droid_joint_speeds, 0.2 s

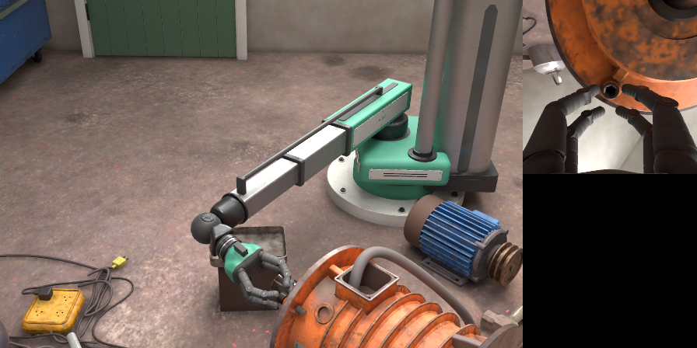R joints -56 210 210 80 -81 -163, 377 913 299, -72 68 -17, -69 -67 26, 30, tips 18 -21 147, 18 25 146, -18 16 145, -18 -16 145. Torso joints 11. Camera 349 1907 1184, 6 -86 -51, -100 -6 -1

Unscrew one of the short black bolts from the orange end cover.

[0.00, 0.000, 0.000, 0.00, 0.00, 0.00, 0.77, 0.000, 0.000, 0.000, 0.000, -0.018, 0.004, 0.000, 0.005, 0.002, 0.000, -0.008, 0.004, 0.000]
